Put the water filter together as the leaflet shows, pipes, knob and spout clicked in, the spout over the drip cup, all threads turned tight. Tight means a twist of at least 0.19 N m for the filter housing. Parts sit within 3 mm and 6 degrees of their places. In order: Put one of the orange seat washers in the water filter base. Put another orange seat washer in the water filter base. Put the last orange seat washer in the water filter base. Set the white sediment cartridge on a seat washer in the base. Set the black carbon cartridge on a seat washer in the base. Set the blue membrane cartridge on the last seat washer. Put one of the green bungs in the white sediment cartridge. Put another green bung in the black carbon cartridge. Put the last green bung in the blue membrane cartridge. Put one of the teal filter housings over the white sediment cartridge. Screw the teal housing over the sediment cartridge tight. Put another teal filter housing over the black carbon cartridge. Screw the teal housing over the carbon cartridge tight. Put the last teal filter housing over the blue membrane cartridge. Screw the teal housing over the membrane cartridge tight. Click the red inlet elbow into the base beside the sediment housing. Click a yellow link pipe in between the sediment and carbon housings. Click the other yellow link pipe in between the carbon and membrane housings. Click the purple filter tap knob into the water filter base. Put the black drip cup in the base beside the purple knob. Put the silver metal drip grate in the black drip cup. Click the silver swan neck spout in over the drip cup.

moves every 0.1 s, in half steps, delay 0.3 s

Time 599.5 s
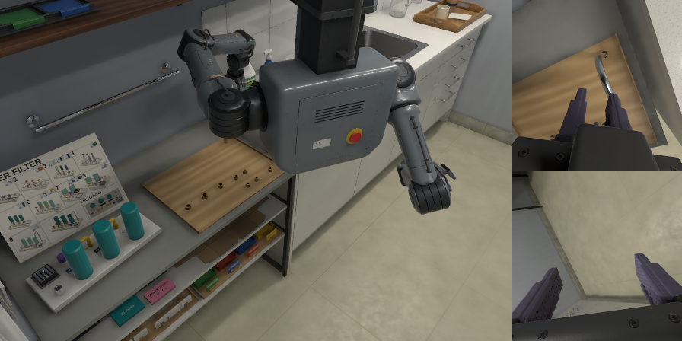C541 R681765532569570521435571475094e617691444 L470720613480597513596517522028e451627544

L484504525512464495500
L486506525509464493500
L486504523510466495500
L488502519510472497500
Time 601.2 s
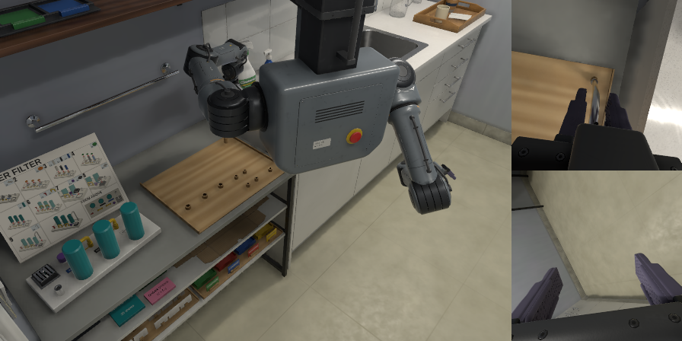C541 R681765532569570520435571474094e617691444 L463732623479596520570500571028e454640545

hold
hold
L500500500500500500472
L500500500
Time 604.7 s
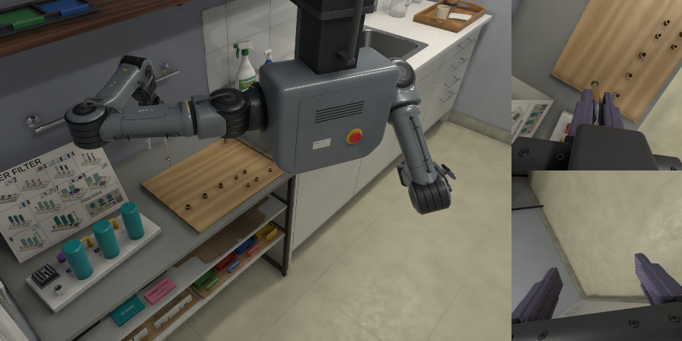C541 R681765532568570521435571474094e617691444 L415705539510596526591502459015e397636446

Re500500500 L467492440498522502500e517486462
L472492450498520500500e515470469
L470492448498520500500e516466473
L460488433500526500500e521462462
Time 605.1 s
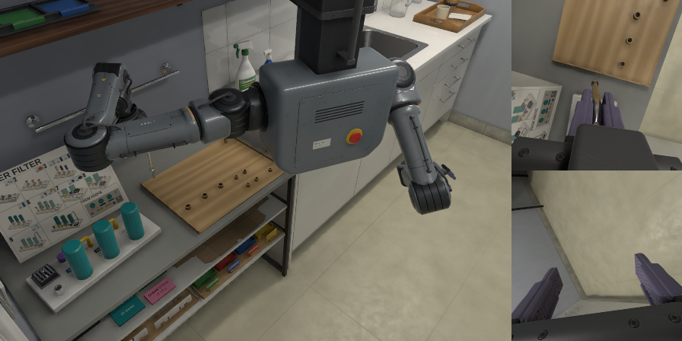C541 R681765531568570521435571474094e617691444 L403701517517596522576502435015e402638431

L453486414500534500500e527452460
L448486404500538502500e527446468
L446486404498538502500e524442478
L446486404498536500500e523432488
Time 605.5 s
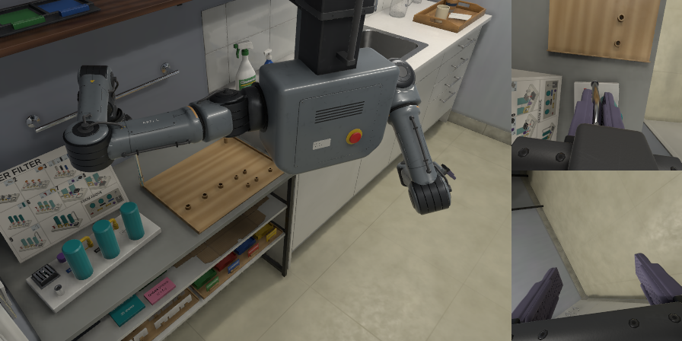C541 R681765532568570521435571475094e617691444 L396699505520596519564502423015e406631423

L448486404498536500500e522424500
L446486404500538500500e521418512
L446486404500538500500e516418527
L446486404498536502500e513418541
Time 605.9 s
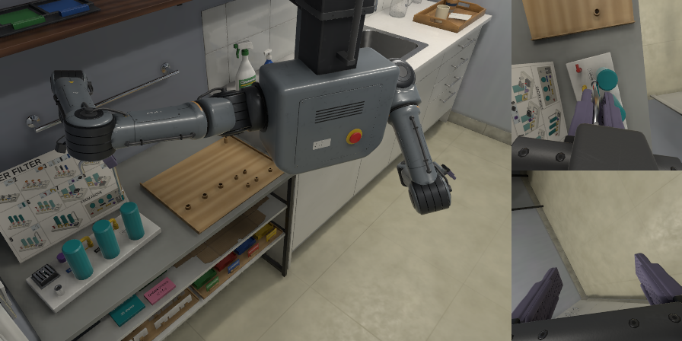C541 R681765532568570520435571474094e617691444 L384696484524596512540501409015e411618418

L446486404498536502500e508426553
L446488404498538500500e498452554
L446490404500538502500e490478545
L446498406500538502500
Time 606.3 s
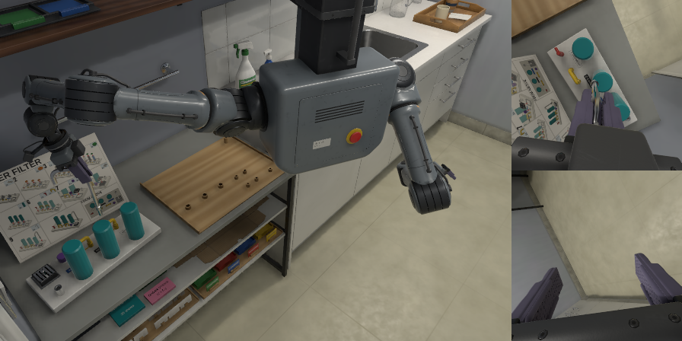C541 R681765532568570520435571474094e617691444 L372693463526596505513501401015e415600423

L450508410498538500500
L453524416498538500500
L458538423498538502500
L462560433498538502500
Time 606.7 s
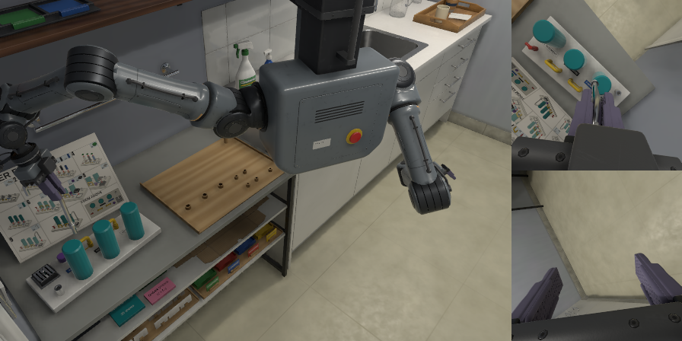C541 R681765532568570520435571474094e617691444 L360691442526597497485501401015e413594434

L469580444498538502500
L479596462498532500500
L486602477500528500500
L493588491500520502500
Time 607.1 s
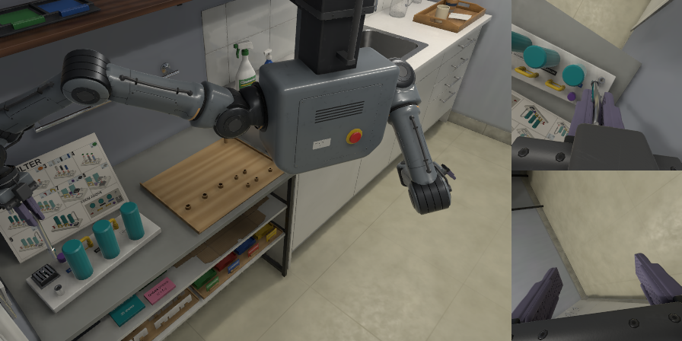C541 R681765532568570520435571474094e617691444 L350699425524597489457500410015e407601440

L498566498500512502500
L500538500500506502500
hold
L500500502500500500500
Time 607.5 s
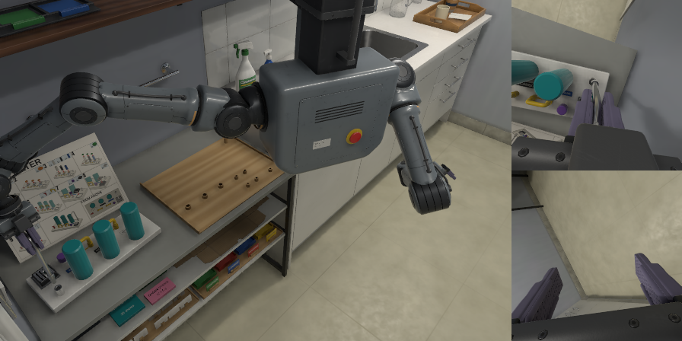C541 R681765532569570520435571474094e617691444 L347719419521596484439500421015e402613440

hold
hold
L495502508500504498500
L491504513500506496500
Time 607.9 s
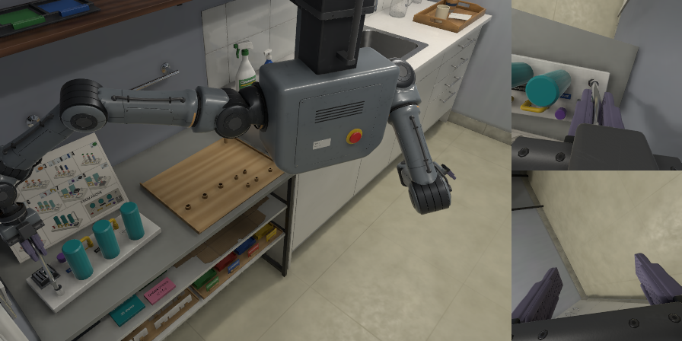C541 R681765532569570520435571474094e617691444 L347724419520597483437499422015e401616440

L493504511500504496500
hold
hold
hold
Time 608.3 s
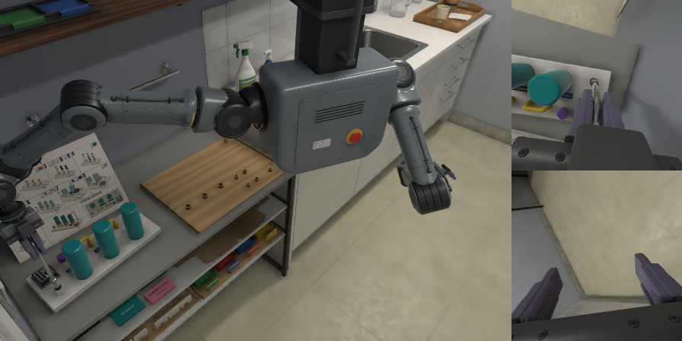C541 R681765532569570520435571475094e617691444 L346724420521596483435500424015e400618442

L500508500
L500520498500498500500
L500528498
L500530500
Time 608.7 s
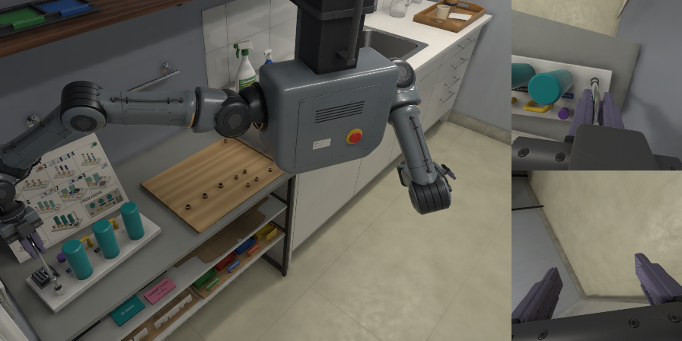C541 R681765532569570520435571474094e617691444 L346724421522596482435501424015e400619442

L500528500
L500522500
hold
L498502500
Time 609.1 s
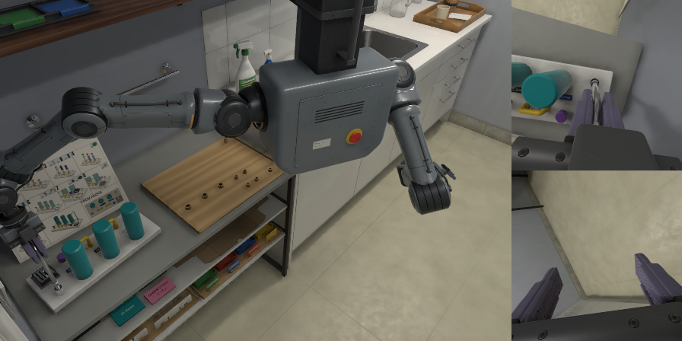C541 R681765532569570520435571474094e617691444 L346730420522596483435501424015e399623442

hold
hold
L500500500
hold
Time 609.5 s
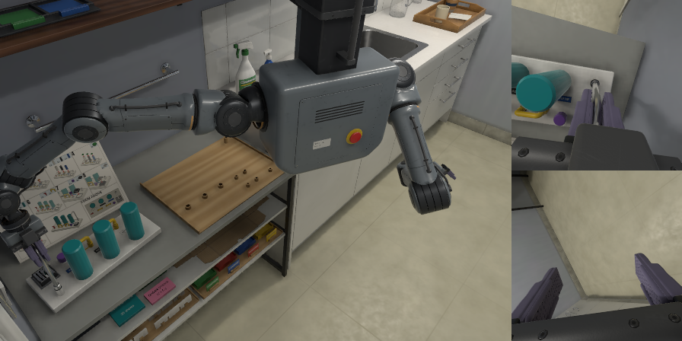C541 R681765532569570520435571475094e617691444 L346733420522596483435501424015e399626443

L500504500
L502510500
L504518500
L508524501
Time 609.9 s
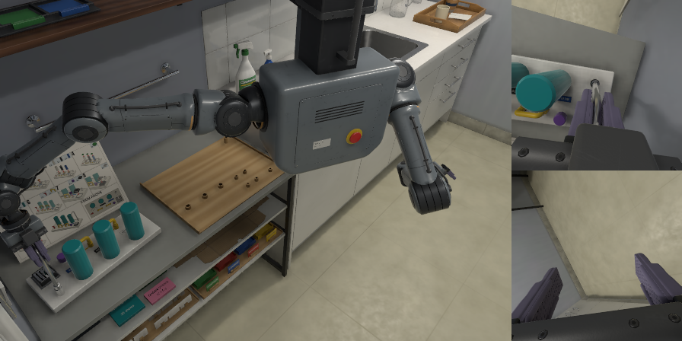C541 R681765532569570520435571475094e617691444 L346733420522596483435501424015e399626442

L510526501
L510526503
hold
L516522499
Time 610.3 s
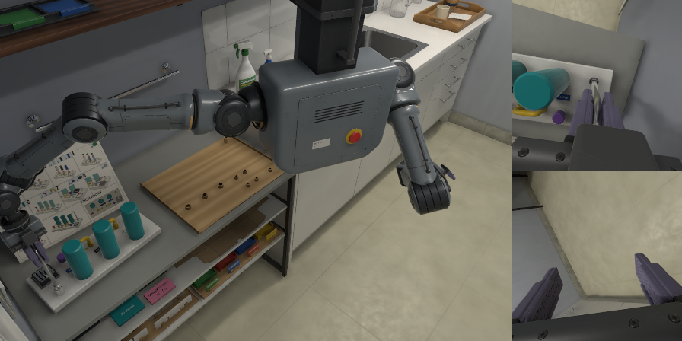C541 R681765531568570520435571474094e617691444 L345733420521596483435500424015e399626442

hold
L514520499
hold
L512520501
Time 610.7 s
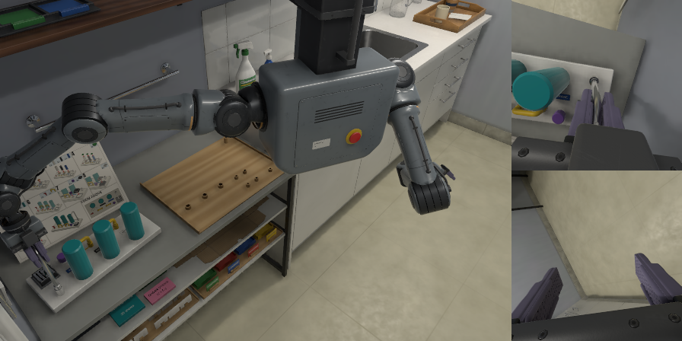C541 R680765532568570520435571474094e617691444 L345734421520596483435500424015e399626442

hold
hold
L510508499
L506496498
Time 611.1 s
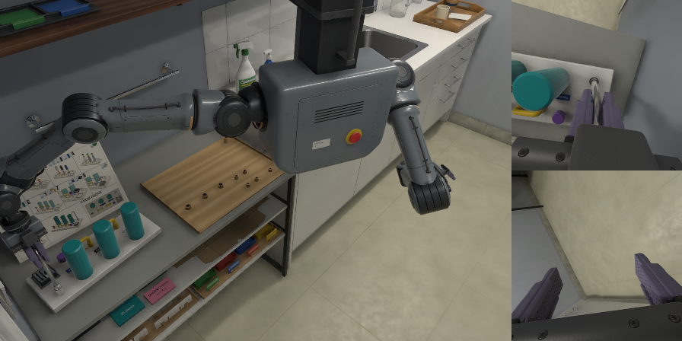C541 R681765531568570520435571474094e617691444 L345734421520596483435500424015e399626442

L504494498
hold
hold
hold
L500498500
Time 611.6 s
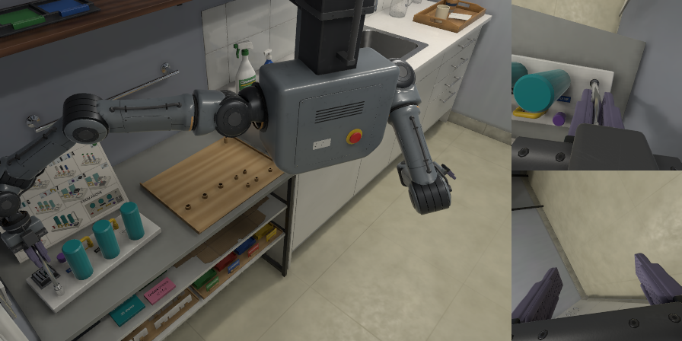C541 R681765532569570521435571475094e617691444 L345734420522596483435501424015e398627442

L500500500500500500513
hold
hold
hold
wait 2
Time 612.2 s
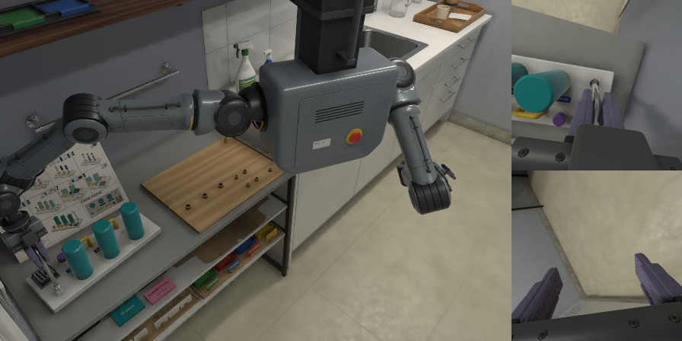C541 R681765532569570520435571475094e617691444 L345734420522596482435501424015e398627443

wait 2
L500482502
L504460498500500500527
L517446483
L535444465500500500540
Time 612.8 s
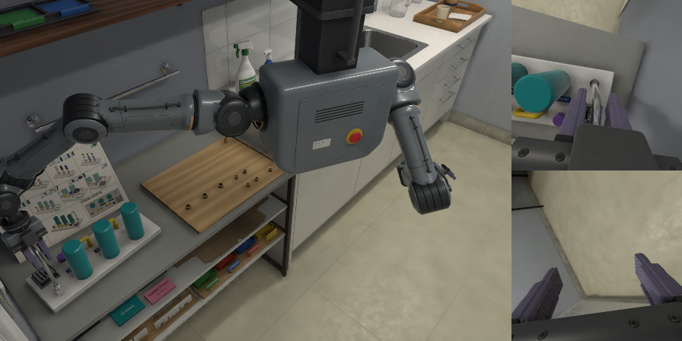C541 R681765532569570520435571475094e617691444 L345734420522596482435501424028e398627443

L546446454500500500540
L546450454500500500540e533438465
L537460465500500500540
L526472476500500498538
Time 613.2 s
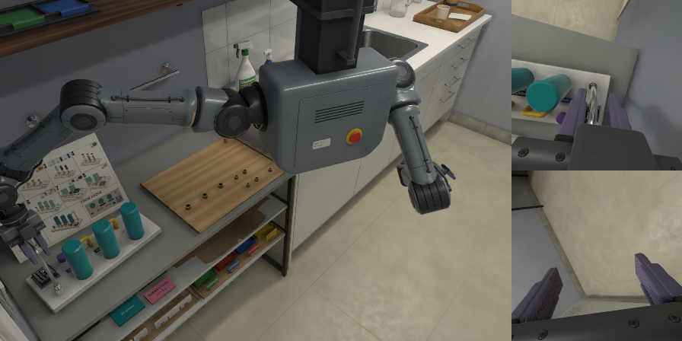C541 R681765532568570521435571475094e617691444 L349723417521596482435500424028e402615439

L513486489
L504496498
hold
L500500500
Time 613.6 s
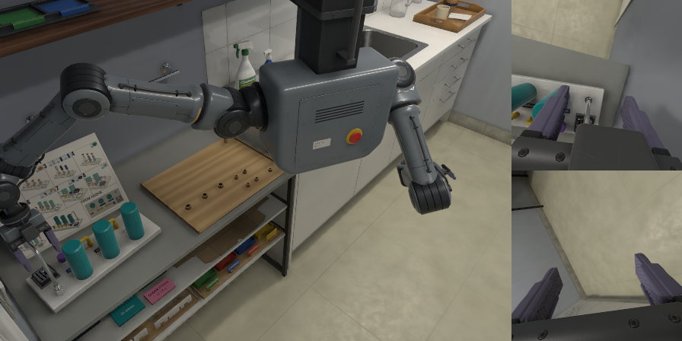C541 R681765531569570520435571474094e617691444 L358714408521596482435500424078e408604434

hold
hold
hold
hold
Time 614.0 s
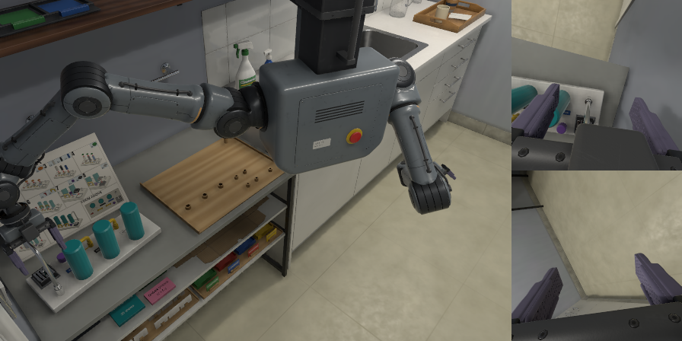C541 R681765532569570520435571474094e617691444 L358714408522596482435501424094e408603434

hold
hold
hold
hold
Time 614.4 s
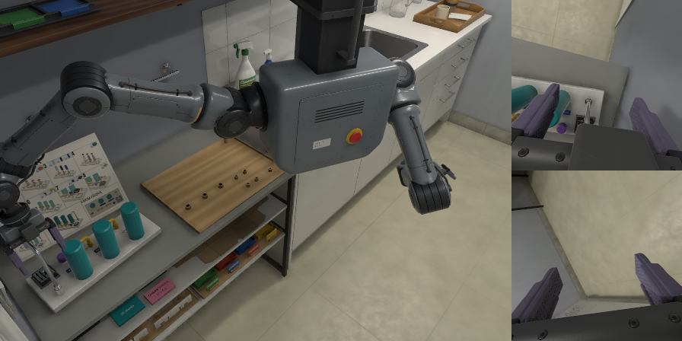C541 R681765532569570520435571475094e617691444 L358714408522596482435501424094e408603434

hold
hold
hold
hold
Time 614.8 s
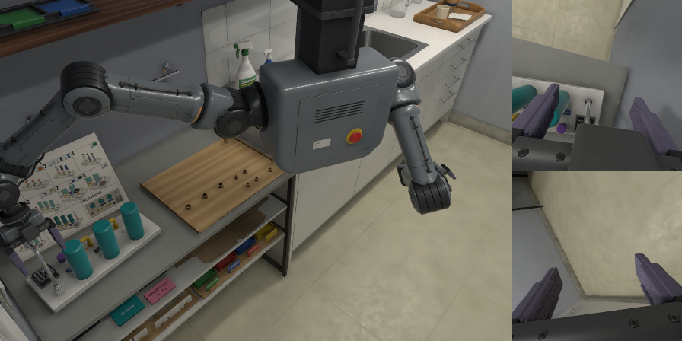C541 R681765532569570520435571475094e617691444 L358714408522596482435501424094e408603434

done
